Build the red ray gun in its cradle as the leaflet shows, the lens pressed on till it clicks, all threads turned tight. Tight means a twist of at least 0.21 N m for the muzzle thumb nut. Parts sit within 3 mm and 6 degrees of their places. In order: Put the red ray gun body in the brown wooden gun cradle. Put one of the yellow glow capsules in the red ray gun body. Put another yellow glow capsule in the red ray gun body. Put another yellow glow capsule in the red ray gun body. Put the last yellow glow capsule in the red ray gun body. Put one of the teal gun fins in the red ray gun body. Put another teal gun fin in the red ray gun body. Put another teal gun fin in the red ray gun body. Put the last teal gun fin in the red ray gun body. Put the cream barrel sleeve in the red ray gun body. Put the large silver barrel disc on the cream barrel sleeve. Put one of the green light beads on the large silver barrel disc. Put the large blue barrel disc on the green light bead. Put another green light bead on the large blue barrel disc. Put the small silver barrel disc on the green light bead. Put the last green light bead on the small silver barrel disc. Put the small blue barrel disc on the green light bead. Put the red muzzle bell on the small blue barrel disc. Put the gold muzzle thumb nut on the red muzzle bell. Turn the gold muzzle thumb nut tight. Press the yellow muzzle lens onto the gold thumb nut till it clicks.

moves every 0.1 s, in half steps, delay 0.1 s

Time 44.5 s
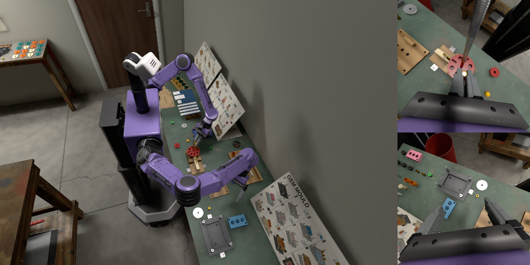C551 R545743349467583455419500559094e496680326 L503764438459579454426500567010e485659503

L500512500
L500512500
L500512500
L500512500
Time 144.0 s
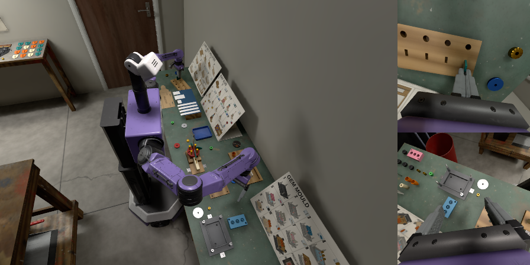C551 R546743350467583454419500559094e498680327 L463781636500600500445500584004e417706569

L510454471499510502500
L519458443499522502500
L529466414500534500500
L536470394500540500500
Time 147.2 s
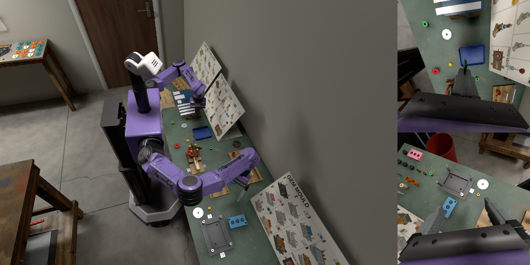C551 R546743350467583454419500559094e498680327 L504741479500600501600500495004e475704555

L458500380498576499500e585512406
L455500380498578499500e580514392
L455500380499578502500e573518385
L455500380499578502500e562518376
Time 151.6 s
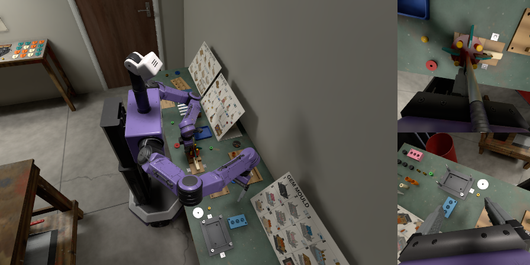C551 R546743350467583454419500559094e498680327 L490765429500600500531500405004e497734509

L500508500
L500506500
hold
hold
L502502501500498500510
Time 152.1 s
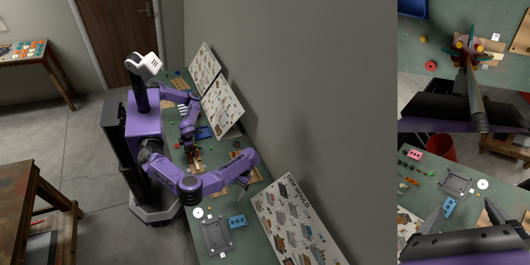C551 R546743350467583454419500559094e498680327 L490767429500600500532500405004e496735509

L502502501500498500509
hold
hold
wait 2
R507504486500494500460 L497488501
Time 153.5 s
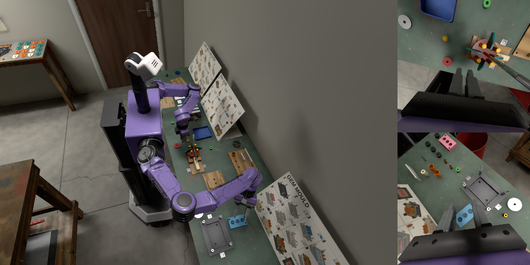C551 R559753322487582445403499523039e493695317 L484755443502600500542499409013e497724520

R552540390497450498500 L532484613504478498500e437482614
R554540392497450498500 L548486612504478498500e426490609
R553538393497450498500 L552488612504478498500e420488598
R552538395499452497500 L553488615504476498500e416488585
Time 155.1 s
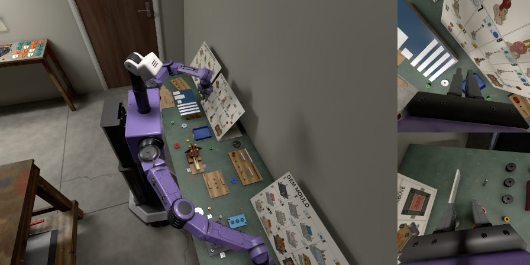C551 R587775264537581454423500437039e490707314 L519745524505600508584500447013e451712567

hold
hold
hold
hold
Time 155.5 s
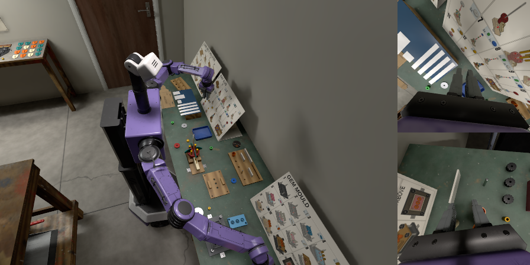C551 R587775264537581454423500437039e490707314 L520744526505599509585500448013e450712567

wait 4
R500500514500506500500
R500500532500514500500
R502500557500526500500
R503500574500534500500
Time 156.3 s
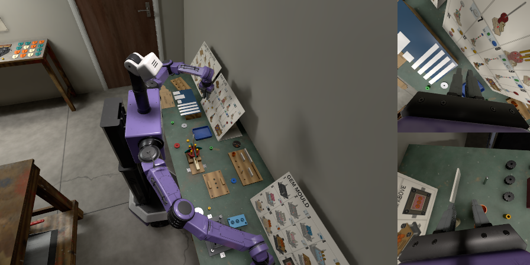C551 R587775267535581453419500441039e490706314 L520744526505599509585500448013e450712567

R502500572500532500500
R502500554499526502500
R500500529
R499500512500506500500
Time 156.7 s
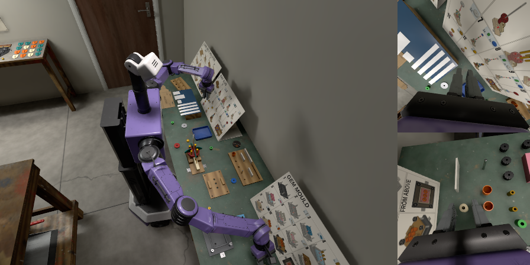C551 R588775279525581447410500457039e494705317 L520744526505599509585500448013e450712567

R499500502
hold
hold
hold
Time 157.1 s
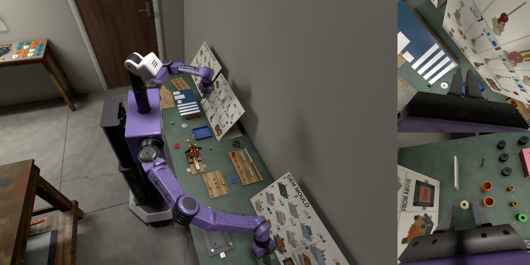C551 R587775280525581446409500459039e494705317 L520744526505599509585500448013e450712567

hold
R503510492
R507522486
R508530481
R509530480
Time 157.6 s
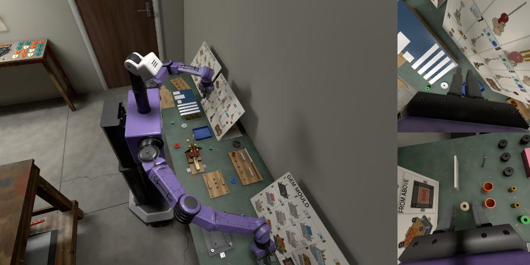C551 R588777278525581446409500459039e496706318 L520744526505599509585500448013e450712567

R508524484
R505516489
hold
R499502497
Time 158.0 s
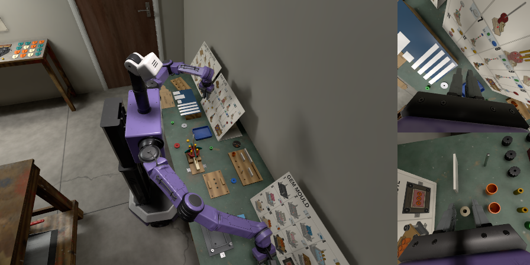C551 R590782275524581446409500459039e499708321 L520744526505599509585500448013e450712567

hold
R498500499500500500461
hold
hold
hold
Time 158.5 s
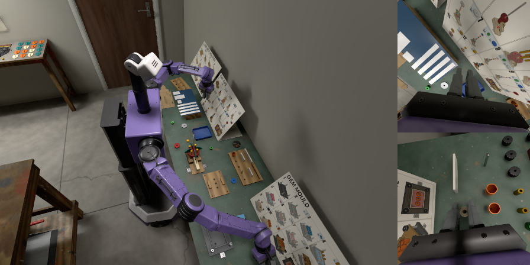C551 R589782275525581446409500459022e499708321 L520744526505599509585500448013e450712567

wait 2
R498480503
R495458511500502500500
R480438533500504500500
R465428559500508500500e453476463
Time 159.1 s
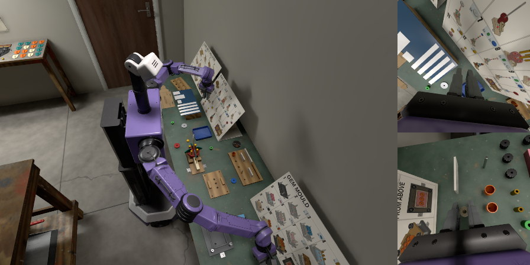C551 R589777276524581446409500459022e498706320 L520744526505599509585500448013e450712567

R454422575499510502500e445482463
R451420583501510503500
R449424586501510503500
R447432590502510501500
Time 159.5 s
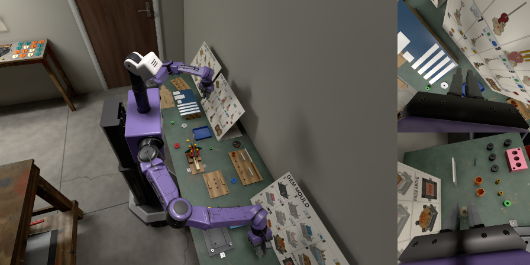C551 R581763290522581445407500464022e488703313 L520744526505599509585500448013e450712567

R445440593500512500500
R441450598499512502500
R439456601501512503500
R439460604501510503500
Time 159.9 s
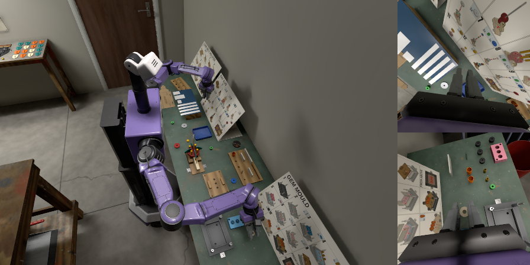C551 R571752308519580444405501470022e482701310 L520744526505599509585500448013e450712567

R439462604501510503500
R438464603501512503500
R438462603501512503500
R438462606501512503500
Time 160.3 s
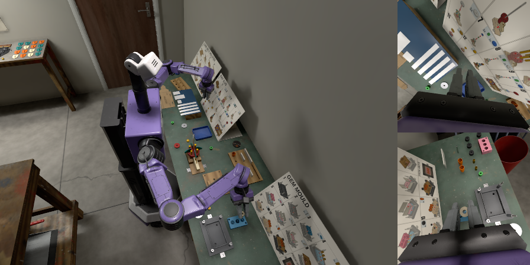C551 R558744329514581443403501477022e483698311 L520744526505599509585500448013e450712567

R438462606501510503500e532462524
R438462606501510503500
R438462606501510503500e534428540
R438462606499512502500e530400552
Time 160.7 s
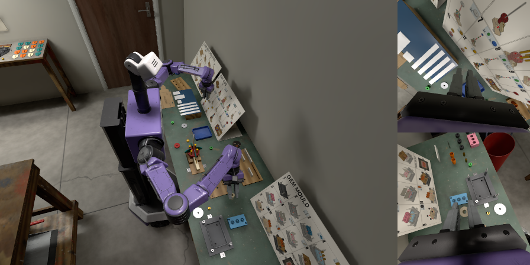C551 R548738346511581442402501482022e487692314 L520744526505599509585500448013e450712567

R437460604499512502500e525392563
R435460603502512501500
R437460604502512501500
R437462604502512501500
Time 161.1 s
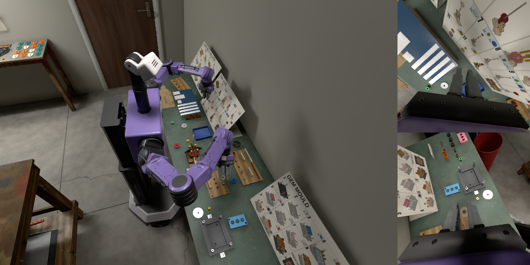C551 R537730366507581441401501488022e492674324 L520744526505599509585500448013e450712567

R437462604501512503500e511420587
R437462604501510503500e506430588
R438462606502510501500e501434592
R438462606502510501500e494440595
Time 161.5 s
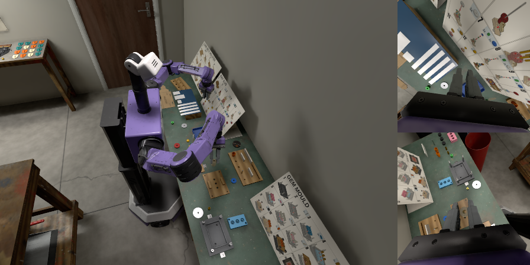C551 R524722387503580441400501496022e494656344 L520744526505599509585500448013e450712567

R437466607502512501500e497450594
R434472608502512501500e493458596
R436484609502510501500e493466599
R437496607502510501500e492474601
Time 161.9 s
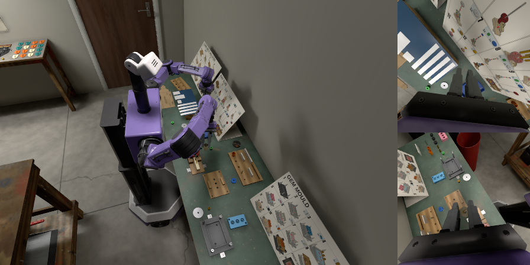C551 R515717404500580441400501502022e493649358 L520744526505599509585500448013e450712567

R440506599502510501500e494484595
R446512587502508501500e495492583
R456512572502508501500e496498567
R466510557
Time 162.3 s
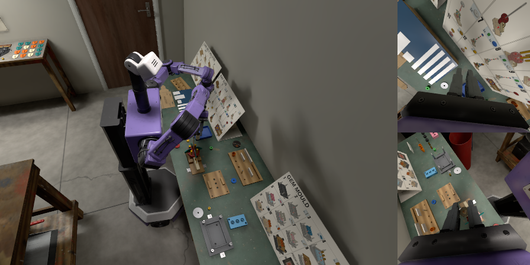C551 R504718422497580441400501507022e491645375 L520744526505599509585500448013e450712567

R475508541
R484506528502502501500
R490504515
R497500505502502501500
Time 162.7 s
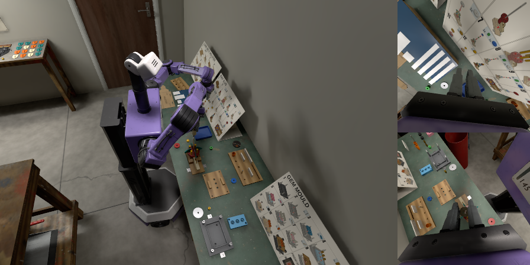C551 R500719429495581441400500509022e491645384 L520744526505599509585500448013e450712567

hold
R500500500
hold
hold
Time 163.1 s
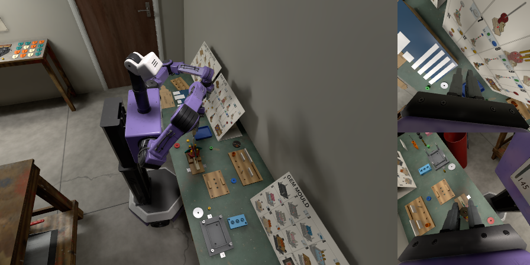C551 R500719429494581442400500510022e491645384 L520744526505599509585500448013e450712567

hold
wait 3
R501502498
R499506497
R499508497
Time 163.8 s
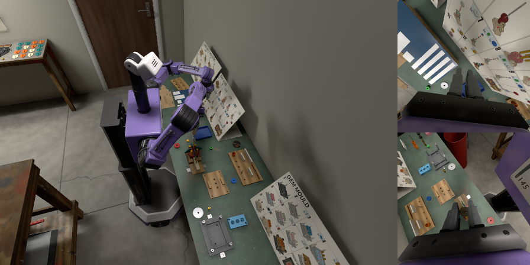C551 R500719430494581442400500510022e491645384 L520744526505599509585500448013e450712567

R498510499
R500510500
R500510500
hold
